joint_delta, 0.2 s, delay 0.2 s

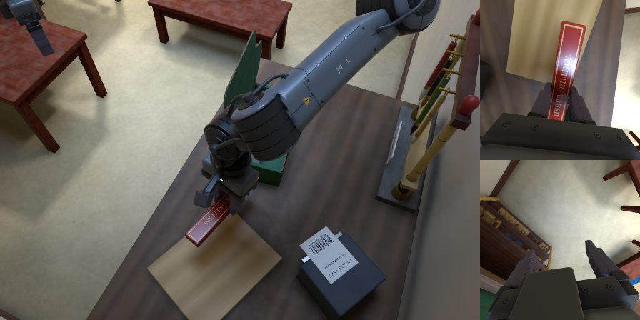R joints 32 -6 -10 59 1 -91 10, 598 -135 168, 0 0 -100, 0 -100 0, 94. L joints 10 42 -9 73 -69 -46 -93, 430 470 98, 9 3 -100, 29 -96 0, 33. Torso joints 649. Base. Camera 590 760 760, -30 -46 -84, -84 55 0

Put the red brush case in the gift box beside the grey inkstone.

R500500499501500500500500 L316546542738462492750496
